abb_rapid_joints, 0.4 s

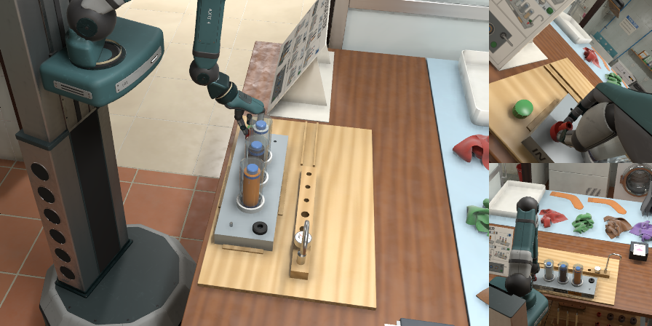R joints -25 45 141 -46 0, 408 176 77, 5 2 -100, 91 42 6, 3, tips 15 34 124, 16 59 125, 7 45 63. Torso joints 776. Base. Camera 923 -1009 1096, -31 68 -66, 90 43 3
MoveAbsJ [-24.5,44.5,141.5,-46.2,-0.1], vmax, fine, tool0;
g_MoveTo 2.8;
Set_thumb [15.0,34.2,124.2];
Set_index [15.7,59.1,125.3];
Set_middle [6.8,45.0,62.9];
Set_torso [775.9];
Set_base [0.0,0.0,0.0];

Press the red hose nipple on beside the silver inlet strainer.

MoveAbsJ [-24.6,46.8,140.3,-47.3,-0.1], vmax, fine, tool0;
g_MoveTo 0.0;
Set_thumb [16.1,46.8,120.5];
Set_index [17.6,47.0,121.3];
Set_middle [6.8,45.1,62.9];
